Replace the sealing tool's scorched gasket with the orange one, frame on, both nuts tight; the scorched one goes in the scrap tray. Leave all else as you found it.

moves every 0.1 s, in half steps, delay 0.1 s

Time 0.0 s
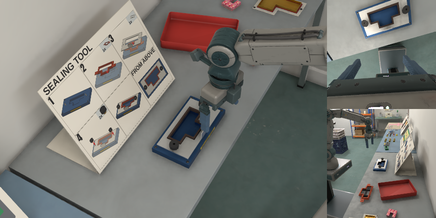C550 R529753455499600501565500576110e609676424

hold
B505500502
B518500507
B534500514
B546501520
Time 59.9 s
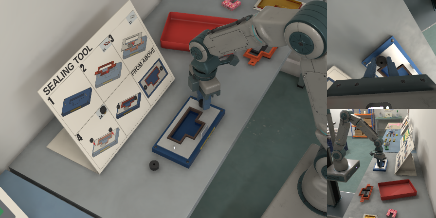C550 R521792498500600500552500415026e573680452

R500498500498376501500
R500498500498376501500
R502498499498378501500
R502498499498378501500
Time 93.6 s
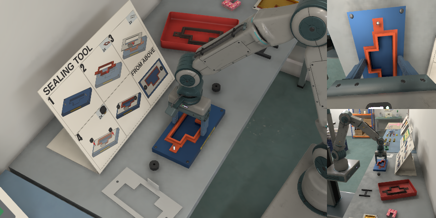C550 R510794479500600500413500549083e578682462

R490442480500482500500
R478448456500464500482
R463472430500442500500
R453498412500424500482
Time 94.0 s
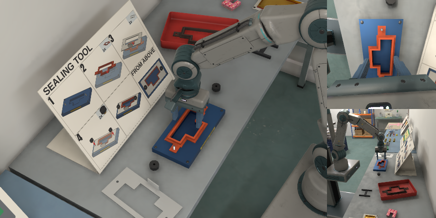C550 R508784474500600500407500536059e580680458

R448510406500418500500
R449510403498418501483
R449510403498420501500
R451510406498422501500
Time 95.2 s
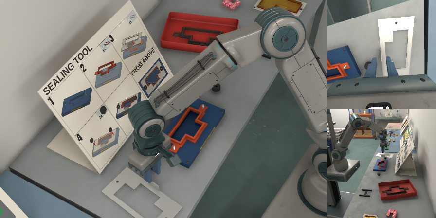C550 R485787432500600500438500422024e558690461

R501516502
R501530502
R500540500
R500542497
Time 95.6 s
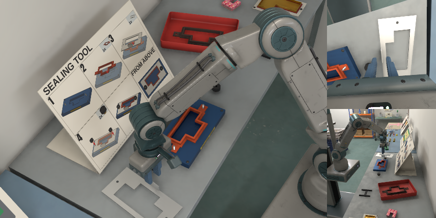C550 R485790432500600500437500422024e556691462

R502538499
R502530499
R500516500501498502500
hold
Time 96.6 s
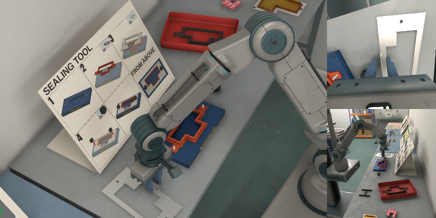C550 R485798431500600500438500422024e553694462

hold
hold
hold
R500480500
R500458500
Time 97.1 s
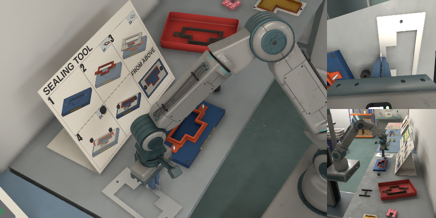C550 R485798431500600500438500422002e553694462

R501444502
R501442502500502500500
R507446509500510500500
R518450519500520500500
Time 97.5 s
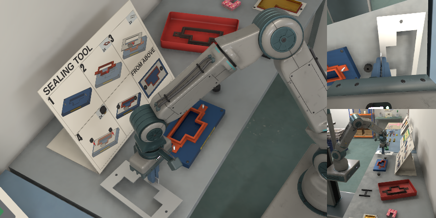C550 R485787432500600500437500423002e559689461

R535466541500540500500
R554482562499558498500
R565492576499572498500
R572496581500578500500
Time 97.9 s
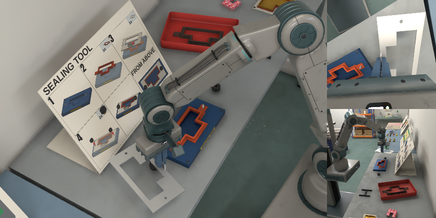C550 R494781442500600500415500447002e572682458

R573500583502582499500
R574500584502582499500
R571500584499580498500
R569500581500578500500
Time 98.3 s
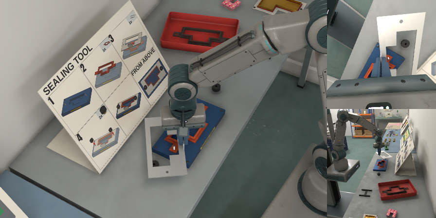C550 R507781457500600500400500497002e583678452

R559510568502566499500
R545520551502548499500
R525530529502528499500
R510534513
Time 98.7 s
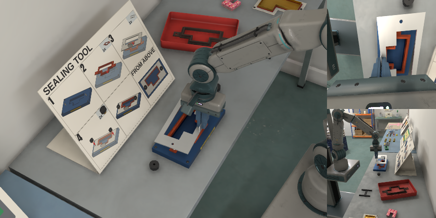C550 R521784472500600500412500547002e589676449

R501524502500502500500
hold
hold
hold
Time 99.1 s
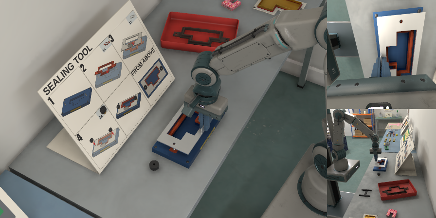C550 R521788473500600500413500549002e587676451

hold
R500502500
R499504498
R499508498
R500510500
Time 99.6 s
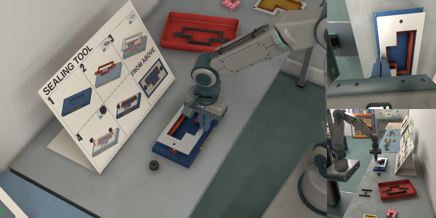C550 R521789473500600500413500549002e587677452

R501510502
R500510500
R500510500
R500512500
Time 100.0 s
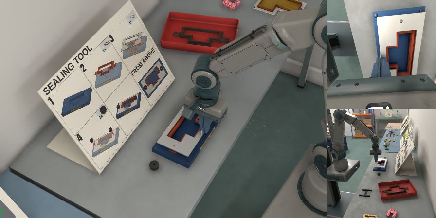C550 R521791473500600500413500549002e586677453

R500510500
R500510500
hold
hold
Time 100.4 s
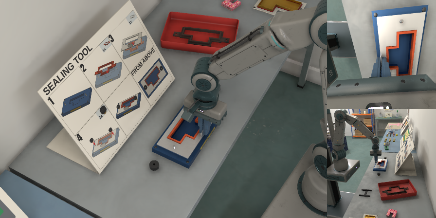C550 R521793473500600500413500549002e585678455

R500500500
hold
R500500500500500500522
hold
hold
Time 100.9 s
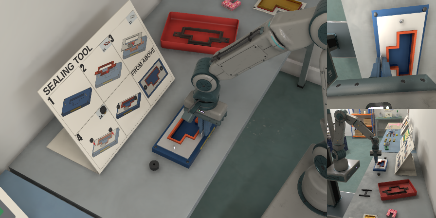C550 R521793473500600500413500549024e585678454

hold
R500498500
R500478500
R498458497500498500504
R479450483500482500500
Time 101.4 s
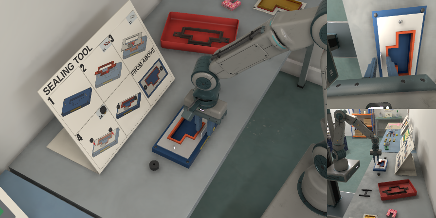C550 R521790473500600500413500549026e586677454

R455458469500464500508
R433480454500446500500
R420502441500436500507
R412514437500432500500e434532555
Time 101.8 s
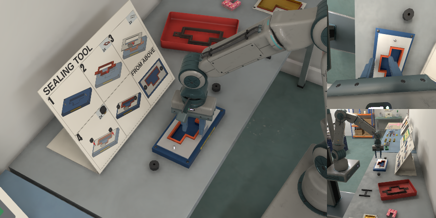C550 R508784463500600500401500515043e581679455

R412516437500430500500e428538551
R417514440498432501500
R425512444498440501500
R441510457498454501500
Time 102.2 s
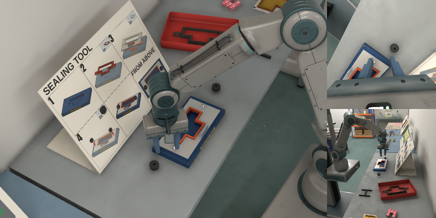C550 R492787452501600500404501471043e570685462

R461508473500468503504
R482504486501484502500
R493500495500494500497
hold
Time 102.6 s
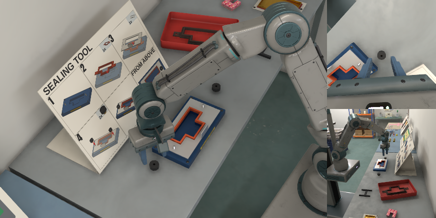C550 R485788447501600500412501453044e561690465

hold
hold
hold
R500520500
R500542500
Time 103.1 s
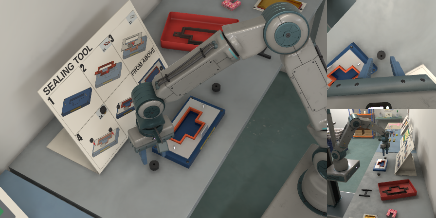C550 R485788447500600500412500453044e560691465

R503550500
R501542502
R500524500
hold
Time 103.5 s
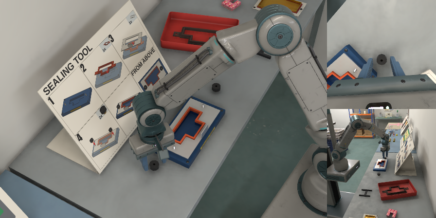C550 R485797447500600500412500453044e557693466

hold
R501500502501500502477
hold
hold
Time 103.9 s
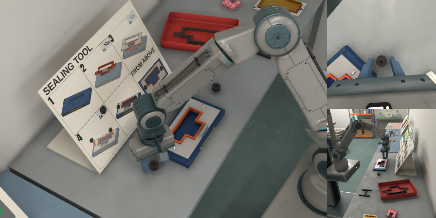C550 R485798447500600500412500453030e557693466

R500498500
hold
hold
R500500500
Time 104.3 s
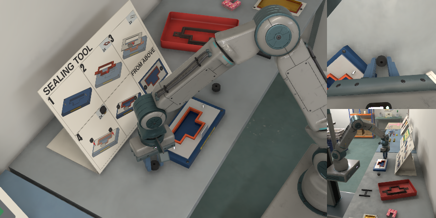C550 R485798447500600500412500453027e557693466

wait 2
R500480500500488500500
R500458500500474500500
R502444503500466500500
R509444508500462500500
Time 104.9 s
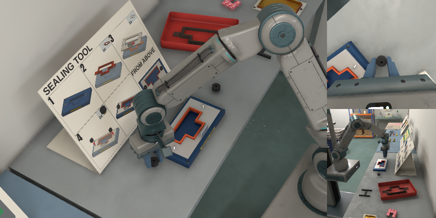C550 R485791447500600500420500440027e560691467

R523454523500460500500
R541466536498460501500
R555484551497462500500
R561502554499464498500
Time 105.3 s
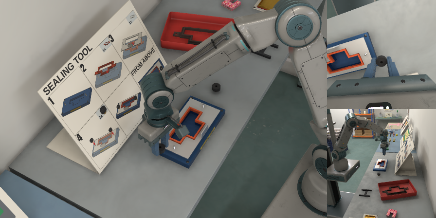C550 R493784454499600500441500419027e571687469

R544520539500464500500
R523528520500468500500
R508522507500480500500
hold
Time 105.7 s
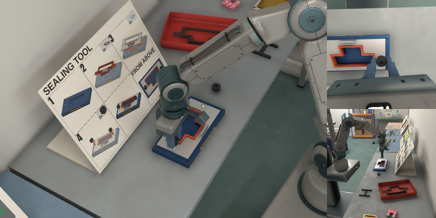C550 R499788460500600500459500409027e575687472

hold
hold
hold
R501502502
R500506503
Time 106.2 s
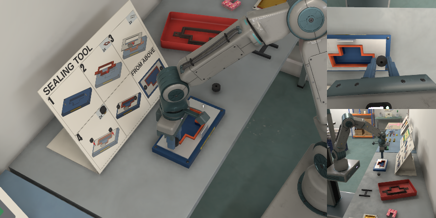C550 R499788460500600500460500408027e575687473

R500508503
R500508500
R500508500
R500510500
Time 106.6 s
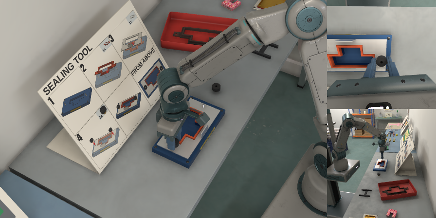C550 R499790460500600500460500408027e574688474

R500510500
R500508500
hold
hold
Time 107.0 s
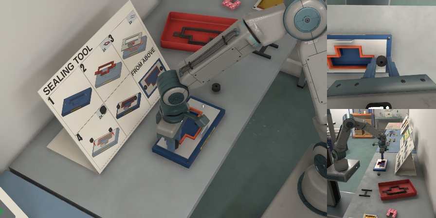C550 R499791460500600500460500408027e573688474

R500504500502548499500
R500504500500596497500
R500504500500616497500
R501504502500618497500
